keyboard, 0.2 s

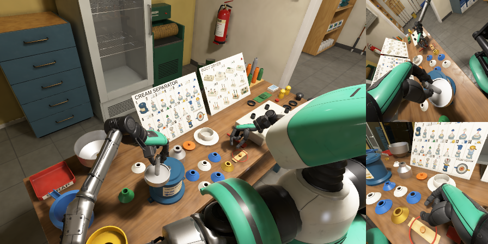R 308 790 790, -36 76 -54, -83 0 56, 7, tips 15 31 124, 15 63 125, 6 43 75, -10 40 66, -22 40 59. L -52 581 493, 1 100 0, -75 0 -66, 10, tips 15 -33 124, 24 -57 126, 6 -59 125, -10 -42 56, -22 -42 51. Camera 1586, 4 64 77, 100 -6 0

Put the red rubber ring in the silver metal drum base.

L> d16 w37 x10
